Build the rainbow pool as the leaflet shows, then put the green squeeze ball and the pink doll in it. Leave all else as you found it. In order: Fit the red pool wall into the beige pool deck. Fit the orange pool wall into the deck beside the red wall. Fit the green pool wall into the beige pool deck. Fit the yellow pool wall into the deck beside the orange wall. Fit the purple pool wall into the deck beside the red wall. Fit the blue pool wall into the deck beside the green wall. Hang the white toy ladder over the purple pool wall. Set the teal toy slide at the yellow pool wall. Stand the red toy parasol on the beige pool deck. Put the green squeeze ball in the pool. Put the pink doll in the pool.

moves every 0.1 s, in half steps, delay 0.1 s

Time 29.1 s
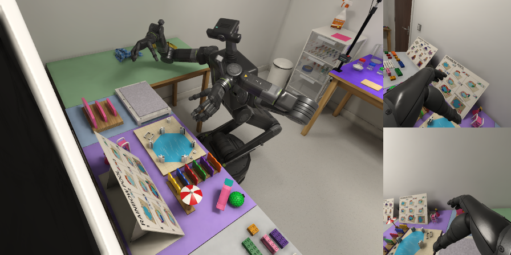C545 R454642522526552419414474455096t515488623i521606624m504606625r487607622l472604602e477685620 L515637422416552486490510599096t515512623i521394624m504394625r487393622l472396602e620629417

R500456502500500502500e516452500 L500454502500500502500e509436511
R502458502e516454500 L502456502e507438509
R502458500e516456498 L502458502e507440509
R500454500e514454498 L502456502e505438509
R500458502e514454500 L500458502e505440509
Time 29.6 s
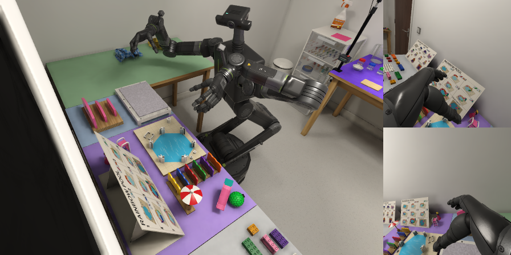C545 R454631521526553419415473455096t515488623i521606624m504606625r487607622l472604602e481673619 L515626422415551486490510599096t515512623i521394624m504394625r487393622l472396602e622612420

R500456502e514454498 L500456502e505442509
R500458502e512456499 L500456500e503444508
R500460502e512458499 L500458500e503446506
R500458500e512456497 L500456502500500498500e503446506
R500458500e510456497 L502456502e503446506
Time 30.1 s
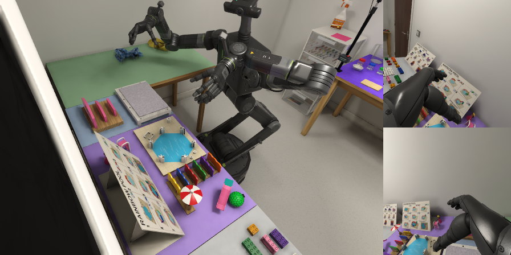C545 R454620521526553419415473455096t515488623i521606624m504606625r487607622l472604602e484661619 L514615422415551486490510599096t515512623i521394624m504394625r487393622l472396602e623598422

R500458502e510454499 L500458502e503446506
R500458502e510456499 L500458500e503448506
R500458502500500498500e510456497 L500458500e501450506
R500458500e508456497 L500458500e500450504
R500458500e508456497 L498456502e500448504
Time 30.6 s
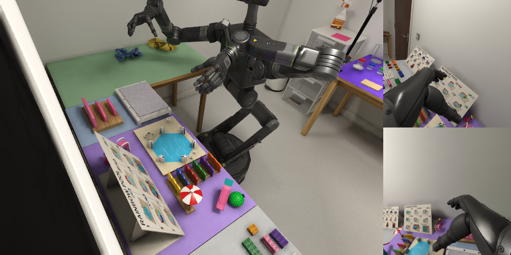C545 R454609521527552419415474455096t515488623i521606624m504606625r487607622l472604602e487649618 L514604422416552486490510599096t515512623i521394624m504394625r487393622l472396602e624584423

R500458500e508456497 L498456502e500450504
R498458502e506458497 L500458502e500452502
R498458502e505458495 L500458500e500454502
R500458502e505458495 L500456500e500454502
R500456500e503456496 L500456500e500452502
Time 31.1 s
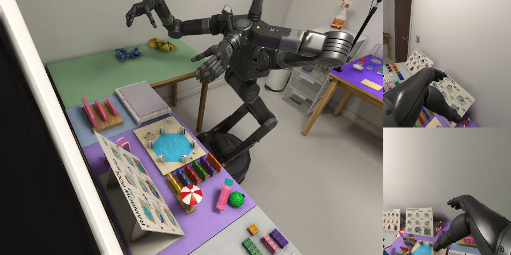C545 R454598521527552419415474455096t515488623i521606624m504606625r487607622l472604602e488638617 L514594422416552486490510599096t515512623i521394624m504394625r487393622l472396602e624571424

R500458500e504456498 L500456502e498454500
R500458500e503456496 L500456500e498454500
R500460502e503460496 L498460500e498456498
R500466502e504464498 L500466500502500498500e496460497
R498474502502500498500e504470500 L500474502e498468496
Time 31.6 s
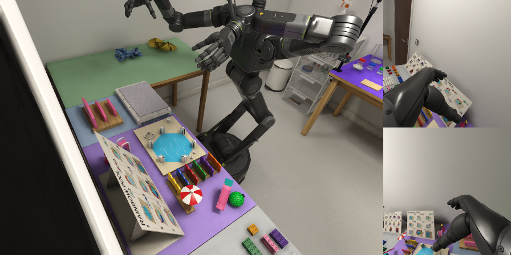C545 R453588521527552419415474455096t515488623i521606624m504606625r487607622l472604602e490628617 L513583422416552487490510599096t515512623i521394624m504394625r487393622l472396602e623560424

R500482502e502482498 L500482502500500500500e498482498
Le498494498
hold
hold
R500496502
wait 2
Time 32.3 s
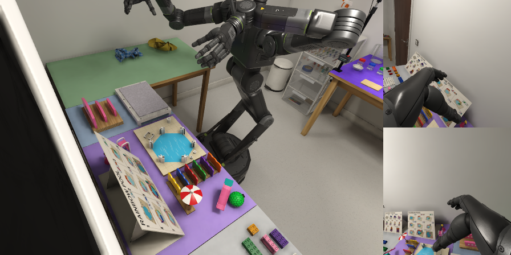C545 R453586521527553420414475455096t515488623i521606624m504606625r487607622l472604602e490625616 L513581422416552487490510599096t515512623i521394624m504394625r487393622l472396602e623557423

B500502501
B501508505
B503519510
B504531516
B505541521
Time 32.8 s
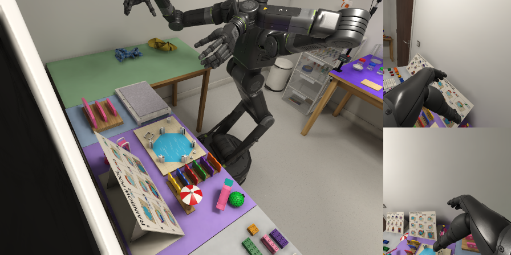C545 R455586512529552420415475453096t515488623i521606624m504606625r487607622l472604602e490625606 L518581414416552484487511599096t515512623i521394624m504394625r487393622l472396602e628557417

B506548525
B507554529
B507557531
B507557531
B507555529
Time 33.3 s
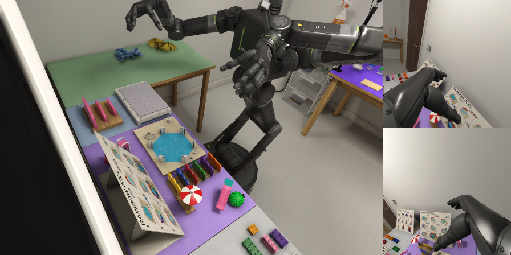C545 R468586467538553424421475444096t515488623i521606624m504606625r487607622l472604602e491625567 L541581377419552475477510597096t515512623i521394624m504394625r487393622l472396602e650557394

B506550526
B505545524
B504536520
B504525514
B502515508
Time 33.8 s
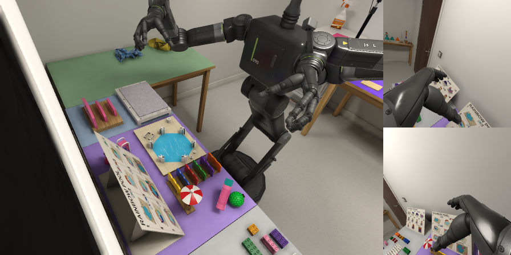C545 R482586435544553428426475437096t515488623i521606624m504606625r487607622l472604602e496625538 L562582351421552469469509595096t515512623i521394624m504394625r487393622l472396602e667557378

hold
hold
hold
hold
hold
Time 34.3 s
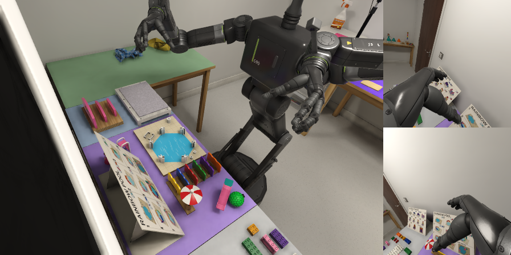C545 R481586436544553427426475437096t515488623i521606624m504606625r487607622l472604602e496625536 L562581352421552468469510594096t515512623i521394624m504394625r487393622l472396602e669557377

hold
hold
hold
hold
hold
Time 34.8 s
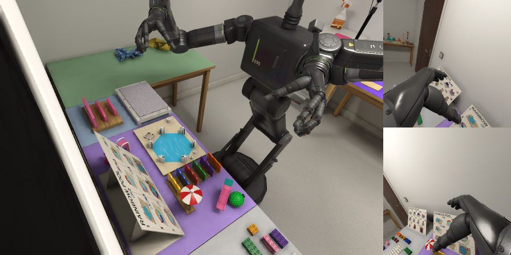C545 R482586434544553428427475437096t515488623i521606624m504606625r487607622l472604602e496625536 L562581351421552468469510594096t515512623i521394624m504394625r487393622l472396602e669557377

hold
L502500500
L507506495502500498500
L512514486501500496500
L518524480503502494500
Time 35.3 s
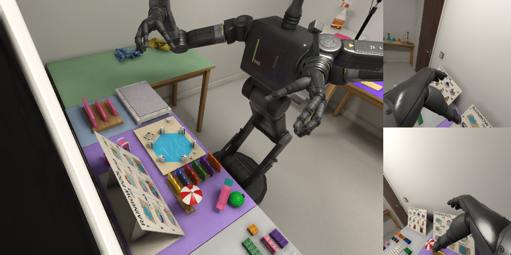C545 R482586435544553428426475437096t515488623i521606624m504606625r487607622l472604602e496625536 L563583350422554469469510594096t515512623i521394624m504394625r487393622l472396602e670559377

L523536473505504491500
L527548471507504489500
L526562469506506487500
L525576471508510485500
L520588479510514483500
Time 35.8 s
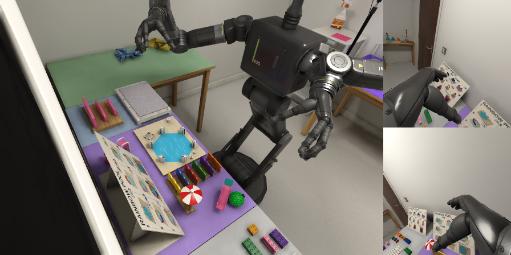C545 R482586435544553428426475437096t515488623i521606624m504606625r487607622l472604602e496625536 L570598342426564477475507597096t515512623i521394624m504394625r487393622l472396602e677575372

L511598491510520483500
L500608502512526482500
L488612518510530483500
L474614535508534483500e487608492
L460616553508540485500e479608496
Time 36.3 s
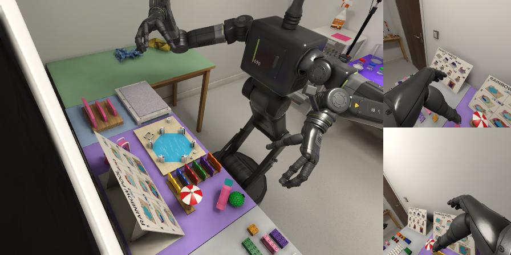C545 R482586434544553428426475437096t515488623i521606624m504606625r487607622l472604602e496625536 L569628345435576500500499600096t515512623i521394624m504394625r487393622l472396602e678606368

L448604571507546489500e464608500
L438596586503548492500e452612504
L431582597499550494500e444606507
L427570608498552498500e437598512
L429554611494550501500e435584516
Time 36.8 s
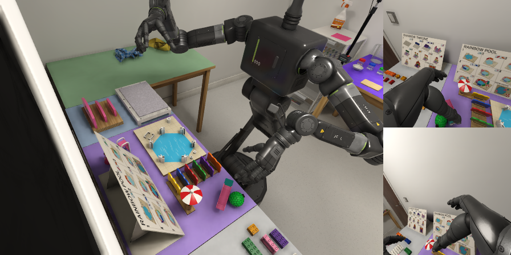C545 R482586434544553428426475437096t515488623i521606624m504606625r487607622l472604602e496625536 L553652368447580528542496590096t515512623i521394624m504394625r487393622l472396602e665634369

L434542615492550503500e434574518
L441528610493546505500e438562520
L448518603493542507500e442552519
L457508592493536507500e448542518
L467504577493528507500
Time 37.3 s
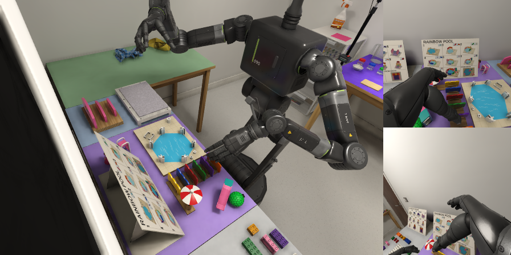C545 R481586435544553428426475437096t515488623i521606624m504606625r487607622l472604602e496625536 L538660396458581542575504566096t515512623i521394624m504394625r487393622l472396602e649649374

L477500557495520507500
L485500538497514504500
L494498519498508502500
hold
L502498502
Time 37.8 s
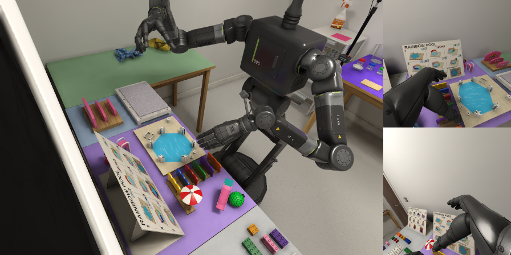C545 R481586435544553428426475437096t515488623i521606624m504606625r487607622l472604602e496625536 L534660405461581544582509557096t515512623i521394624m504394625r487393622l472396602e644652376

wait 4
L504496501
hold
hold
hold
R502516518502502500500 L493518495t500495501i500505501m500505500r500505500l500503502
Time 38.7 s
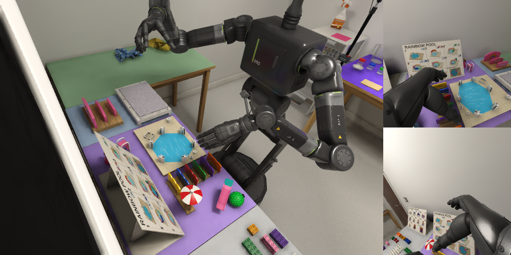C545 R481586435544553428426475437096t515488623i521606624m504606625r487607622l472604602e496625536 L534660405461581544581508557096t515512623i521394624m504394625r487393622l472396602e644652376

R501536538506506499500 L482540488t500490501i500510501m500511500r500511500l500508504
R499558559510510499500 L472562483t500489501i500512501m500512500r500512500l500509504
R497570571512512499500 L465574478t500487500i500512500m500512500r500512500l501508504
R497580577514514496500 L461586475t500488500i500511500m500512500r500512500l501506503
R497580577514514496500 L460588473t500488500i500511500m500512500r500512500l500509503
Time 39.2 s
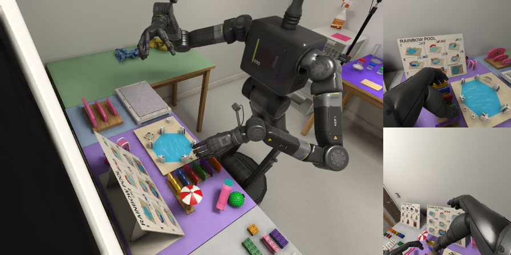C545 R480602449539558428420482442096t515488623i521606624m504606625r487607622l472604602e502631553 L526677400461581544582508557070t515496624i521411626m504410625r488410622l472406607e642657380

R497582577514514498500 L462584472t500487500i500511500m500512500r500512500l500511502
R497582577514514498500 L467578474t500488500i500512500m500512500r500512500l500512500
R499582577514514498500 L473560481t500490500i500512500m500512500r500512500
R499580575514512496500 L482538488t500491500i500512500m500512500r500512500
R497578575514512496500 L493516493t500491500i500512500m500512500r500512500l499505499
